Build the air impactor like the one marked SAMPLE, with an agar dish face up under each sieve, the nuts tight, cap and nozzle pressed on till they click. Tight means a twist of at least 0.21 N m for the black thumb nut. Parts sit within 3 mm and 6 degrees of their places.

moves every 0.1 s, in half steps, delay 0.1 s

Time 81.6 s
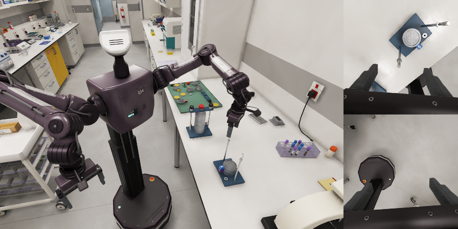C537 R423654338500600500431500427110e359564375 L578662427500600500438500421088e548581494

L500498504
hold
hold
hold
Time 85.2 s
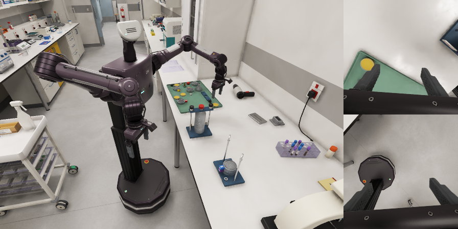C537 R461654393500600500459500409110e389564407 L587684556499600500422500437072e527592593

L525566582499558498500e502548516
L523566583502558499500e505544507
L524564581502558499500e507546502
L524562579499556498500e509550496
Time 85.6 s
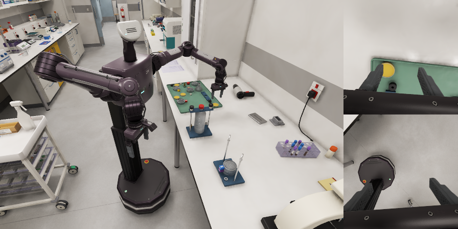C537 R461654393500600500459500409110e389564407 L594701577499600500402499482067e528606598

L521556571499544498500e510542492
L515546561501530497500e508534488
L511530539501516497500e508526488
L505518524500506500500
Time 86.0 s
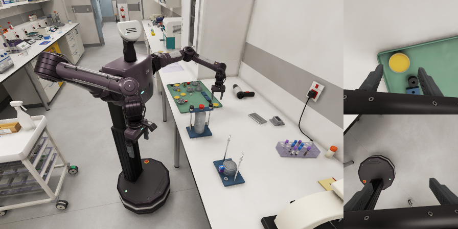C537 R461654393500600500459500409110e389564407 L598712590500600500400500507067e529614597

L502508510
hold
hold
hold
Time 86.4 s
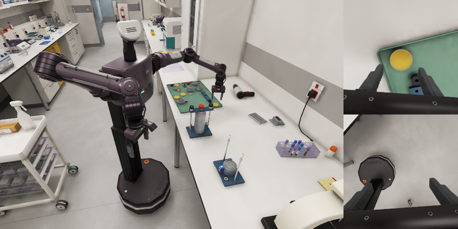C537 R461654393500600500459500409110e389564407 L599713592500600500400500508067e530615595

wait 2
L497498497
hold
L497498497
hold
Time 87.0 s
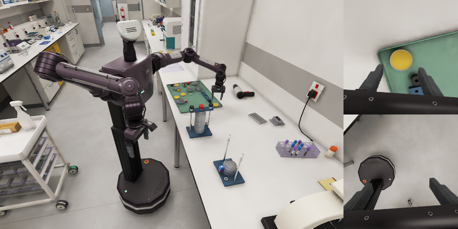C537 R461654393500600500459500409110e389564407 L599713591500600500400500508067e530615595

hold
hold
L496504500
L496514500
L496528500
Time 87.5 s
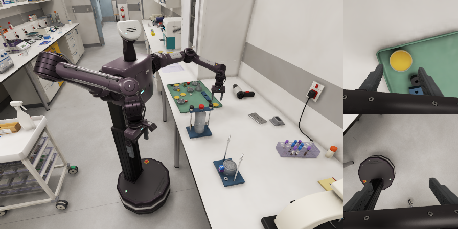C537 R461654393500600500459500409110e389564407 L598715591499600500400499508067e530615595

L496540500
L496544500
L497540499
L497528499
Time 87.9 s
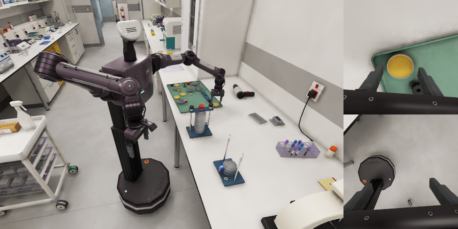C537 R461654393500600500459500409110e389564407 L598725591499600500400499508067e531620592

L496516500
L497506499
hold
hold
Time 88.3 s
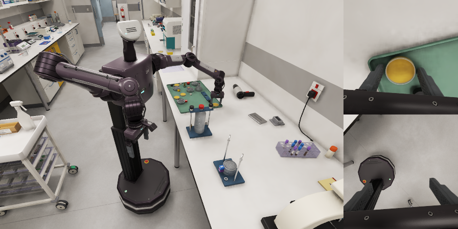C537 R461654393500600500459500409110e389564407 L598727591499600500400499508067e532622592

L496496501502500499486
hold
hold
hold
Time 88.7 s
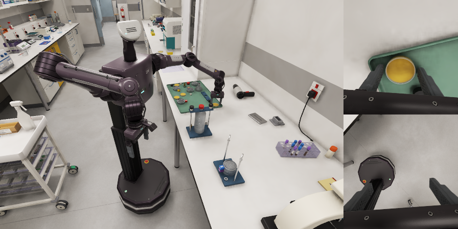C537 R461654393500600500459500409110e389564407 L598727591500600501400500508061e531622592

hold
hold
hold
L497488499499500498496
L497472499
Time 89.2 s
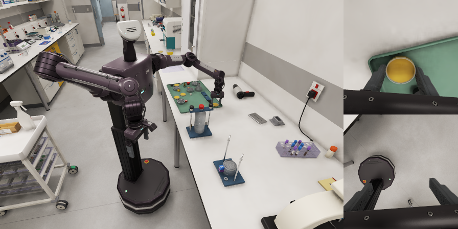C537 R461654393500600500459500409110e389564407 L598726591500600500400500508057e531621593

L495450498
L492432490
L488418468499504503500
L480414448499506503500
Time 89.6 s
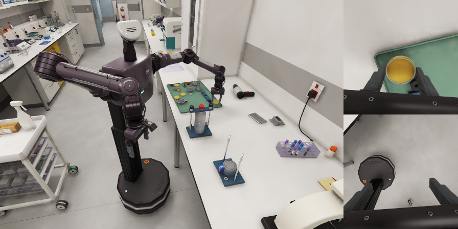C537 R461654393500600500459500409110e389564407 L597715590501600500400501508057e529616596

L474418431500508500500e490460512
L473426423500510500500
L471430419501510502500
L471432419501510502500
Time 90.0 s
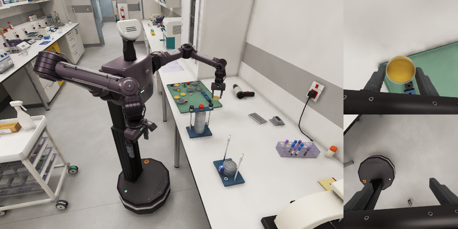C537 R461654393500600500459500409110e389563407 L592696572500600500401500515057e526607600

L471428419500512500500e506468483
L472430421500512500500e506456476
L470430422500510500500e508448469
L469428420498510501500e509444462
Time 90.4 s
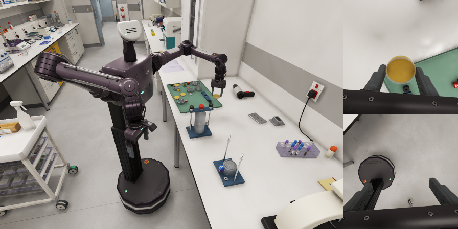C537 R461654393500600500459500409110e389564407 L587683556501600500403500523057e527601598

L471430419499510503500e509444456
L473434423501510502500e507444450
L476440432500508500500e502448454
L479448444e498454460
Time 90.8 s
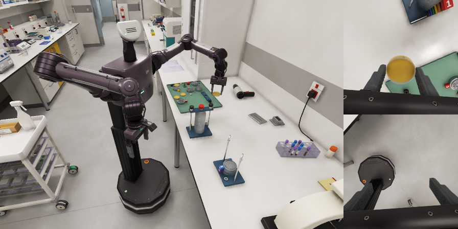C537 R461654393500600500459500409110e389564407 L581668539500600501405500530057e528589590

L483464461500502500500e499468468
L489478476
L495490491
L497496499
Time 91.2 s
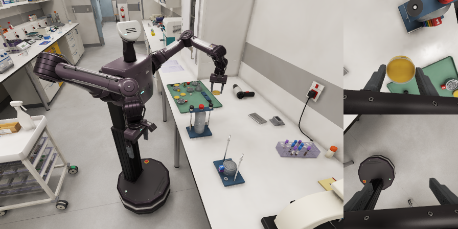C537 R461654393500600500459500409110e389564407 L579661531500600501405500531057e527581583

hold
hold
hold
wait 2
L499500503
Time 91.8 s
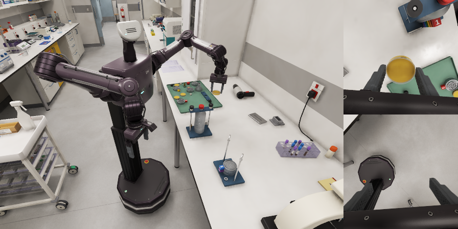C537 R461654393500600500459500409110e389564407 L579661531500600501405500532057e527581584

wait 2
L499498503
hold
B502497497
B508490487
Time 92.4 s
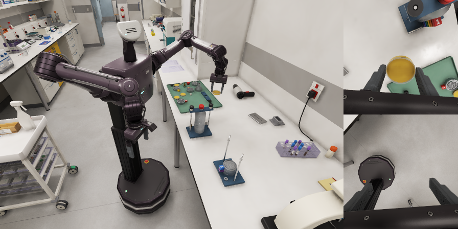C537 R461654393500600500459500409110e389564407 L579661531500600501405500531057e527581584

B516478474
B523467462
B528459452
B532453445
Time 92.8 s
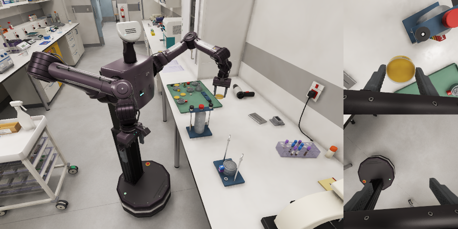C537 R453654378500600500451500413110e381564396 L583661506500600500408500540057e537581555

B533450443
B532451445
B529456449
B525464456
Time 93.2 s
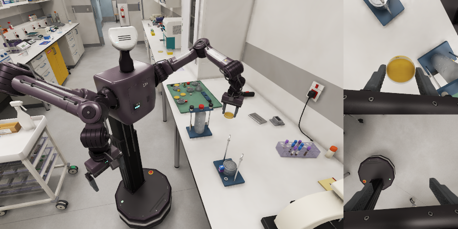C537 R433655348500600501437500423110e364564381 L582661451500600501416500555057e546581512

B519473467
L504500509498500501500 B511484481
B504494493
L502500512
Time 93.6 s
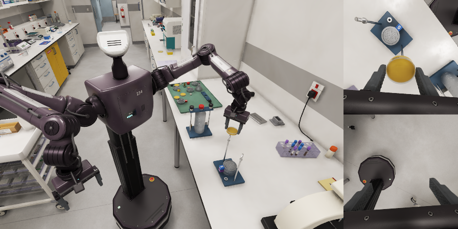C537 R420655335500600501430501428110e357564376 L578661425500600501422500562057e548581494

hold
hold
hold
hold
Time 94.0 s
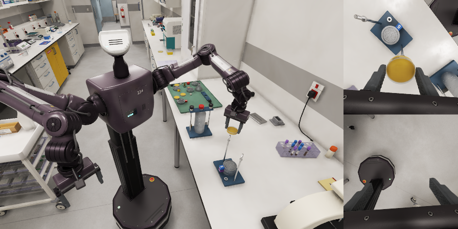C537 R421654338500600500430500428110e358564375 L579661428500600500421500562057e548581494

hold
R497498503
hold
hold
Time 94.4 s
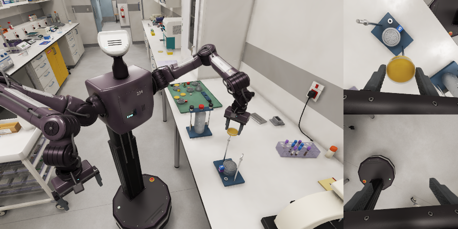C537 R421654336500600501430500428110e358564375 L578661426500600500422500562057e548581494

L501500491
L503502473
L503510452
L506520438
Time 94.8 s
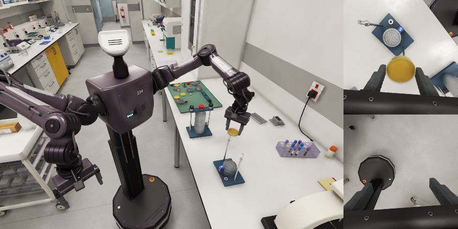C537 R421654337500600500430500428110e358564375 L579661425500600500422500562057e548581491

L505540447
L502560465
L501584485
L500600500e514544482
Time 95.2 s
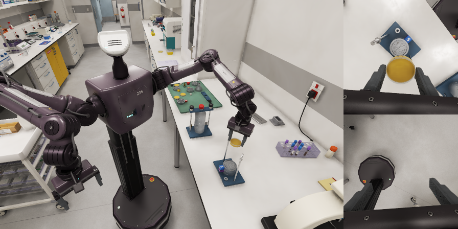C537 R421654336500600501430500428110e358564375 L580672412500600501422499562057e550588478

L500608506
L500604504e517564487
L499592503
L499572503
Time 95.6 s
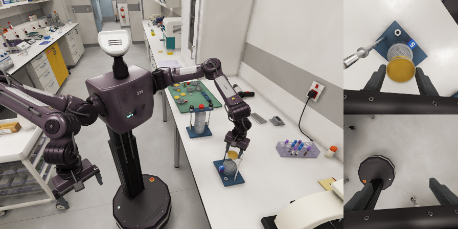C537 R421654337500600500430500428110e358564375 L580696412500600501422499562057e553600476

L499546503e505538492
L497528503e504532494
Le502518493
L499502503
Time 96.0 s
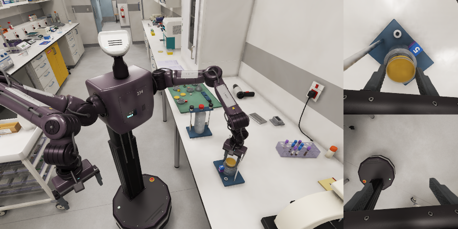C537 R421654337500600500430500428110e358564375 L580706412500600500422500562057e554605475

hold
hold
hold
hold
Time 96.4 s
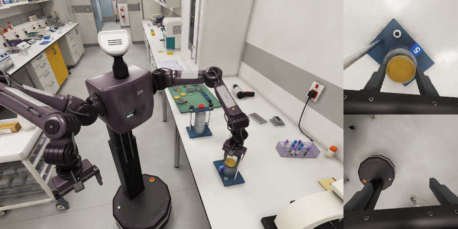C537 R421654337500600500430500428110e358564375 L580706412500600500422500562057e554606475

L499496503
L498496501
hold
hold
hold
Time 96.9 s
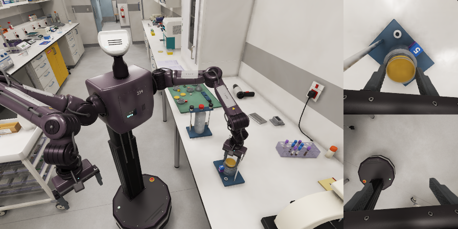C537 R421654337500600500430500428110e358564375 L580705412500600500422500562057e554605475

L499504503
L500510504
L500514504
L501514502
L501512502
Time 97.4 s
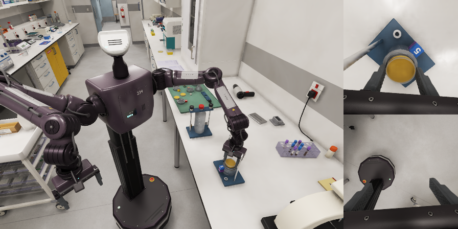C537 R421654337500600500430500428110e358564375 L580708412500600500422500562057e554607474

L499510503
L499506503
hold
hold
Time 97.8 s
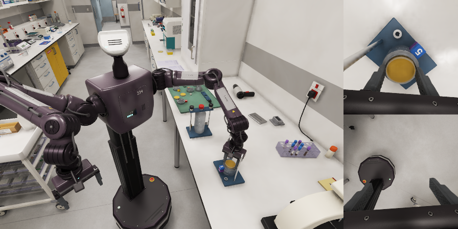C537 R421654337500600500430500428110e358564375 L581710412500600500422500562057e554608474

hold
L499504503500500500512
hold
hold
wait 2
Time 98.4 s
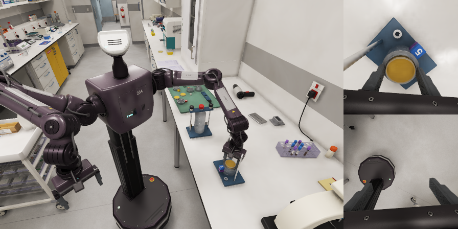C537 R421654337500600500430500428110e358564375 L581710412500600501422500562067e554608474

hold
L497490503
L497478503
L498458501
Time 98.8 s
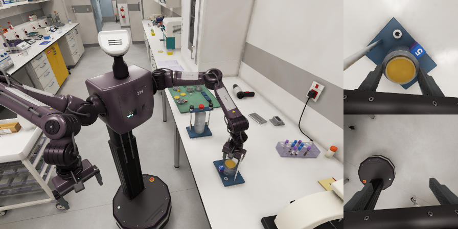C537 R421654337500600500430500428110e358564375 L581708412500600500422500562069e554607475

L498434501
L499410503
L500394504e491448510
L497386503e486442503
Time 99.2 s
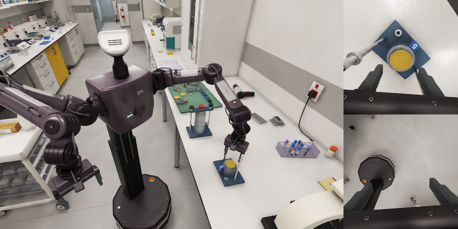C537 R421654337500600501430500428110e358564375 L581690412500600500421500562069e553598478

L496386501e481438496
L497398508e478436498
L495414521e478442510
L492438541e486460531
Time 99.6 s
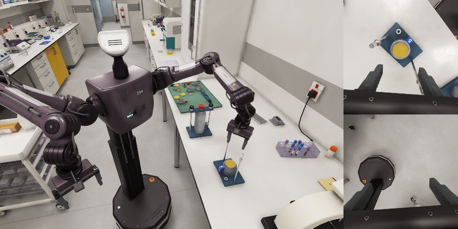C537 R421654337500600500430500428110e358564375 L580670413500600500422500562069e550588479

L492460563
L493478567
L495490549
L495498527e496492517
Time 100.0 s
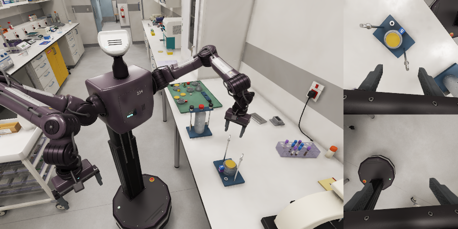C537 R421654337500600500430500428110e358564375 L579662425500600500421500562069e548582491

L497500510
hold
hold
hold
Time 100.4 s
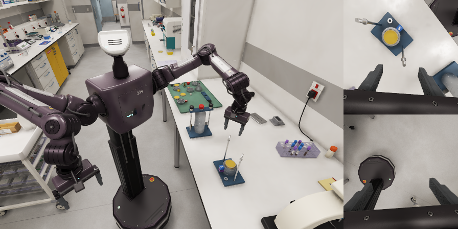C537 R421654337500600501430500428110e358564375 L578662427500600500422500562069e548581493

B499501501
B495506504
B490512509
B484518514
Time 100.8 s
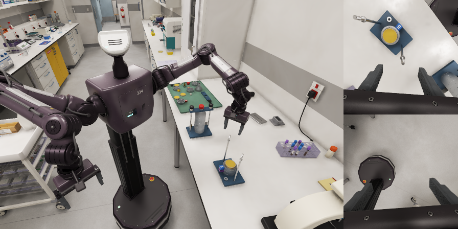C537 R422655339500600501431501427110e359564378 L579662431500600501421500561069e547581498

B479524519
B474530523
B470535526
B466539529
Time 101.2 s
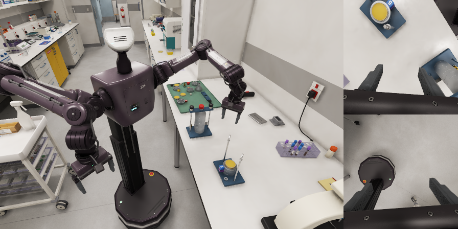C537 R431654357500600500436500423110e365564390 L581662459500600500417500555069e545581524

B462542533
B459545536
B456548538
B454550539
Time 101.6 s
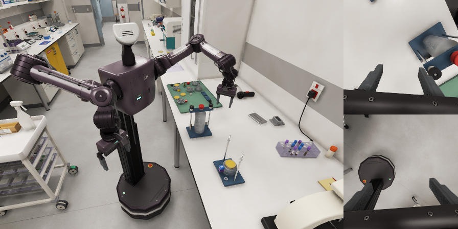C537 R443654384500600501445500416110e374564410 L581662502500600501411500546069e538581562

B453551540
B453552540
B454551540
B455550540
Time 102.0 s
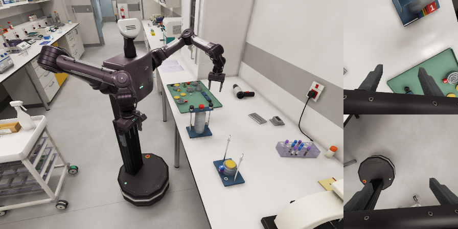C537 R453654418500600500456500410110e381564434 L575662552500600500406500535069e525581605

B456549539
B458547536
B461543533
B465539531
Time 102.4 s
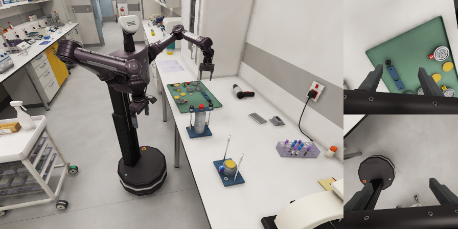C537 R458654445500600500465500406110e384564452 L566662591500600500403500525069e513581635

B469535528
B473530523
B478525519
B483520515
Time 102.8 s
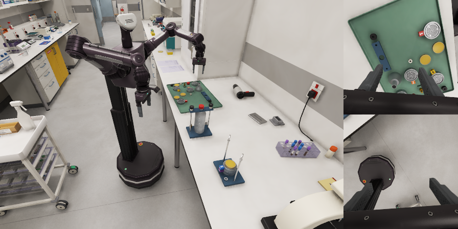C537 R459654467500600500473500404110e386564469 L556662621500600500402500517069e498581662

B488514511
B494508506
hold
hold
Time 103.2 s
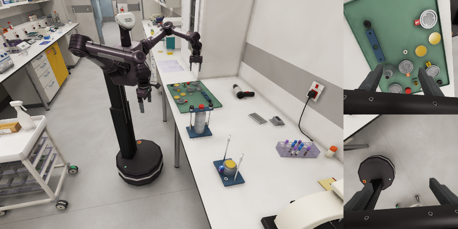C537 R460654475500600500475500403110e386564476 L552662632500600500401500515069e492581673

hold
hold
hold
hold
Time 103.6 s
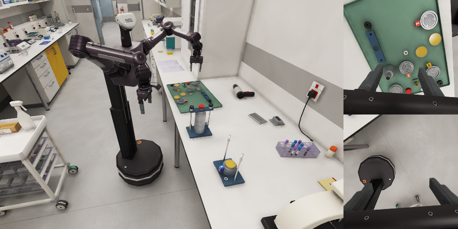C537 R460654474500600500475500403110e386564476 L552662630500600501401500515069e492581673

hold
hold
hold
hold
